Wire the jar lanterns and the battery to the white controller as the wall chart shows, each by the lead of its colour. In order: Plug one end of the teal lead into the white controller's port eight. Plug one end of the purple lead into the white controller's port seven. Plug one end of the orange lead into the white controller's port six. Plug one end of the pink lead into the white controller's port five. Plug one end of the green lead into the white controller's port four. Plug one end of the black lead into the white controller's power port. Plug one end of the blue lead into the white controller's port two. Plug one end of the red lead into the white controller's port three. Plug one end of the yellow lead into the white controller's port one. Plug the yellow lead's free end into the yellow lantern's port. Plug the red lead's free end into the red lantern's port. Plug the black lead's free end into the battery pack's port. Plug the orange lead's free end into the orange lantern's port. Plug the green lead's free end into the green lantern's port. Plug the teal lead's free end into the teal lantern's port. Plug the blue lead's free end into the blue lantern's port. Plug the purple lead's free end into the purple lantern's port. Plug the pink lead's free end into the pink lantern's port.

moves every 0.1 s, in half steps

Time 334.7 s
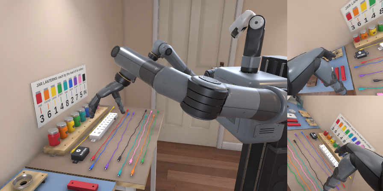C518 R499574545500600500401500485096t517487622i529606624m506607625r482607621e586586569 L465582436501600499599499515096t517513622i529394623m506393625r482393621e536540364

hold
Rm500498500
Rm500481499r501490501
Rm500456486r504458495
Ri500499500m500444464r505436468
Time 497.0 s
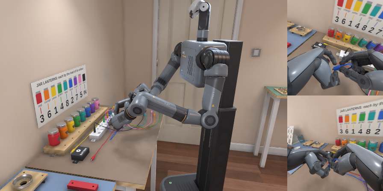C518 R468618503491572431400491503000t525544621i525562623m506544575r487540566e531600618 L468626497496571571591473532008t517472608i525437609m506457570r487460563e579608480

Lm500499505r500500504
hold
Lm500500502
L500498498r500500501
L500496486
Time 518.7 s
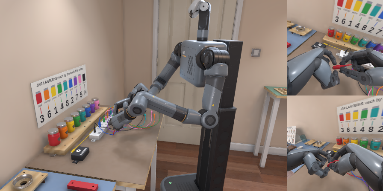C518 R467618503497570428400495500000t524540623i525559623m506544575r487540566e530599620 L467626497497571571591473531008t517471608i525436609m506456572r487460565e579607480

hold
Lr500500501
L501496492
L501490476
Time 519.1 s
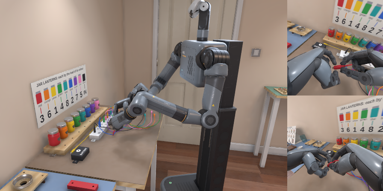C518 R467618503497570428400495500000t524540623i525559623m506544575r487540566e530599620 L468625496497571571591473531008t517471608i525436609m506457575r487460567e579607479

L500482460494502501500
L499472451486504500500
R495494507504500501500 L497464451476506501500
R485482518512500500500 L497460453469508502500
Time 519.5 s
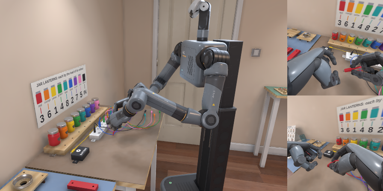C518 R466617504497571430400495500000t524540623i525559623m506544575r487540566e530598620 L467619485498579561592478531008t517471608i525436609m506457575r487460567e577605473

R471472534520502501500e457470516 L496456459465510503500
R458470551528502500500 L493452465465510503500
R449474563535502499500 L492450469465510503500
R442482570538502499500 L492448471465510501500
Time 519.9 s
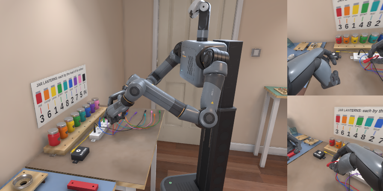C518 R457612516496585447400495500000t524540623i525559623m506544575r487540566e520591624 L466609477500592539595488529008t517471608i525436609m506457575r487460567e572600465

R439492572540502500500 L490448472465510501500
R439502572540504500500e462454513 L488446474465512503500
R441512572538504499500e466458509 L487454476465510503500
R442522570538502501500e473466504 L485466480467510501500
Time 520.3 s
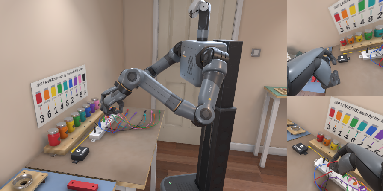C518 R444614533495596474400495501000t524540623i525559623m506544575r487540566e512581627 L463600470501599514597496523008t517471608i525436609m506457575r487460567e566594458

R449534563538502501500e478474497 L486484486471508502500
R454544554536502499500 L491506493480506501500
R464548541528502500500 L498516498488504500500
R478548527518502501500 L502512500494502501500
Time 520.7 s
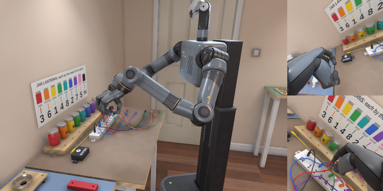C518 R434623544495600497400495501000t524540623i525559623m506544575r487540566e508577625 L462600468501600500598499519008t517471608i525436609m506457575r487460567e564591455

R490544515510502501500
R495536507
R497526504 L500498500
R500514502
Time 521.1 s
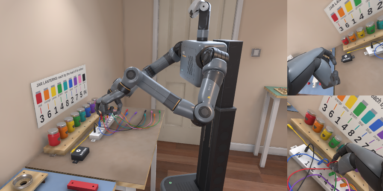C518 R433631546494600500400494502000t524540623i525559623m506544575r487540566e509579623 L462600469500600499598500519008t517471608i525436609m506457575r487460567e565591455

hold
hold
hold
hold
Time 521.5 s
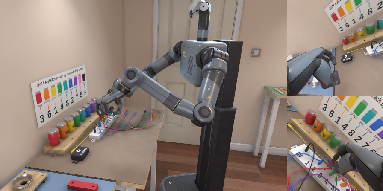C518 R433631546494600500400494502000t524540623i525559623m506544575r487540566e509579623 L462600468500600500598500519008t517471608i525436609m506457575r487460567e565591455

hold
hold
R504506501503500496500
R506514499505500493500
